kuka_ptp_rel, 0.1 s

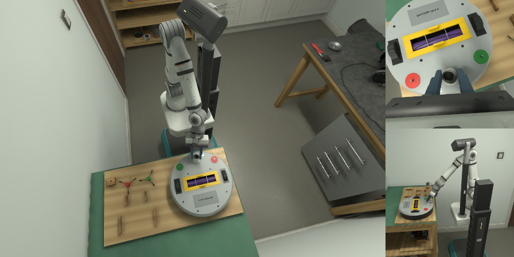R joints -95 4 133 133 -19 66, 76 457 998, 20 50 -84, 94 -35 1, 32. Torso joints 464. Base. Camera 189 784 1930, -14 -46 -88, -95 30 -1

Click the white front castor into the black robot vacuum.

PTP_REL {A1 -0.01, A2 0.36, A3 0.17, A4 -1.10, A5 0.35, A6 1.17}
GRIP(0.5)
